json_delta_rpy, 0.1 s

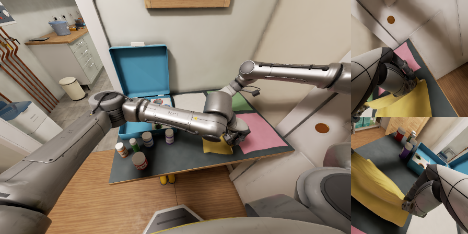R 546 -332 96, 0 2 -100, 3 100 2, 0, tips 16 33 134, 19 49 134, 7 49 135, -12 52 131. L 353 -308 104, 0 -1 -100, 3 100 -1, 0, tips 18 -45 132, 25 -60 135, 6 -49 133, -12 -52 132. Base. Head -12 46. Camera 134 -20 541, 68 -14 -72, -20 -98 0

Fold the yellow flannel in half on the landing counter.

{"right": {"position": {"x": -0.2, "y": 7.2, "z": -2.3}}, "left": {"position": {"x": -0.5, "y": 7.7, "z": -3.6}}}
